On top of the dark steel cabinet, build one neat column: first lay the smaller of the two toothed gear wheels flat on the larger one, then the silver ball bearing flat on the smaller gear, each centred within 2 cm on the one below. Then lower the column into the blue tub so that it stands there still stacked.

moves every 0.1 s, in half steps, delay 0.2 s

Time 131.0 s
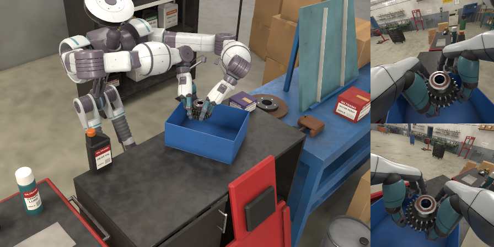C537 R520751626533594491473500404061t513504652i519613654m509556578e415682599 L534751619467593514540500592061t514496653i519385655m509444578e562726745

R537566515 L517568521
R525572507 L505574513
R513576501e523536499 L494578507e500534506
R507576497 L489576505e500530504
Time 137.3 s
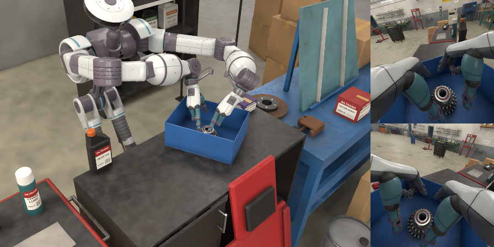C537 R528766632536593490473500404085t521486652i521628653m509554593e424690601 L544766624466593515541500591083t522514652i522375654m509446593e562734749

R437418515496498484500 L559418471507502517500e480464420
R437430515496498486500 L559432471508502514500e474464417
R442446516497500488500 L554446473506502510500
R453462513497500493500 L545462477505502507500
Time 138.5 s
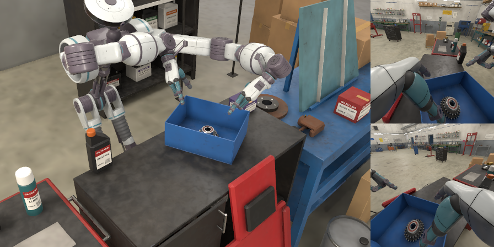C537 R507737637553584486475499403085t521486652i521628653m509554593e402675597 L563737615450584522542501591083t522514652i522375654m509446593e554721721

L500500500
hold
hold
hold
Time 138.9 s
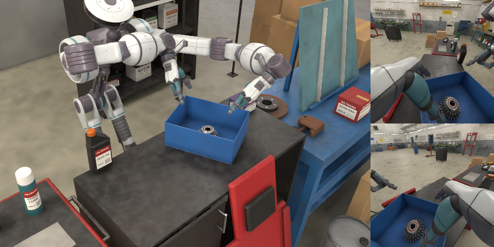C537 R507737637553584486475499403085t521486652i521628653m509554593e402675597 L563737615450584522542501591083t522514652i522375654m509446593e554720721

hold
hold
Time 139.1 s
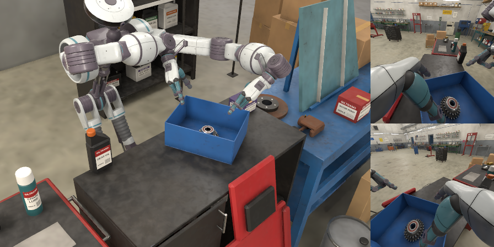C537 R507737637553584486475499403085t521486652i521628653m509554593e402675597 L563737615450584522542501591083t522514652i522375654m509446593e554720721

hold
hold
hold
hold
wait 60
done
